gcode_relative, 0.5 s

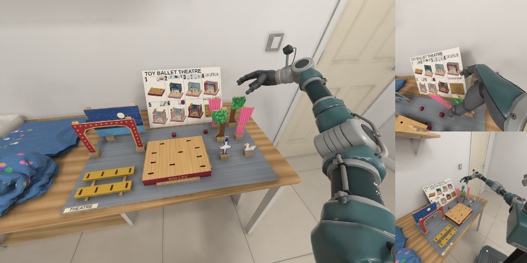R 687 -420 234, 17 81 -56, 98 -19 1, 96, tips 15 -9 124, 24 100 125, 6 103 125, -10 40 66, -22 39 59. Base. Head -17 40. Camera 135 -30 500, 74 -22 -64, -29 -96 0

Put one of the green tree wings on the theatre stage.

G91 G1 X-2.1 Y5.4 Z-53.5 A0.6 B-0.6 C0.4 S48.3
M100 (thumb) 0.0 22.5 0.5
M100 (index) -0.1 -19.1 0.2
M100 (middle) -0.1 -20.3 0.0
